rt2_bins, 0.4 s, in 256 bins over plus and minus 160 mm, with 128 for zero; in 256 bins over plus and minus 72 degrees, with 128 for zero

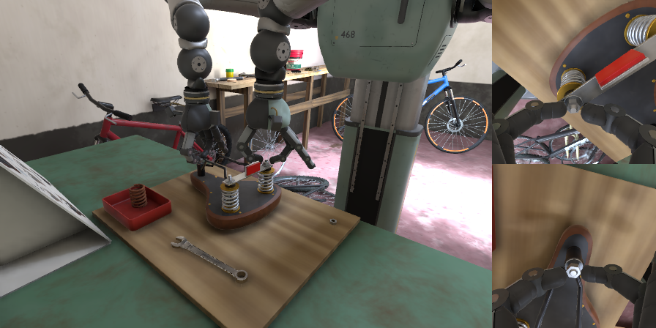R 458 -270 89, 1 -1 -100, -96 -28 -1, 13, tips 0 -16 129, 23 91 139, 0 14 131, -23 91 139. L 417 -93 117, -1 -1 -100, 67 -74 0, 13, tips 0 16 129, 23 -95 135, 0 -15 131, -23 -93 137. Base. Camera 891 249 368, -70 -59 -40, -65 76 0

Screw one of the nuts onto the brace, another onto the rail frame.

0 128 128 128 128 128 150 255 128 129 127 128 129 127 128 126 127 128 130 126 128 128 128 128 128 170 255 128 128 127 128 127 128 128 130 127 128 127 128 128 128 128
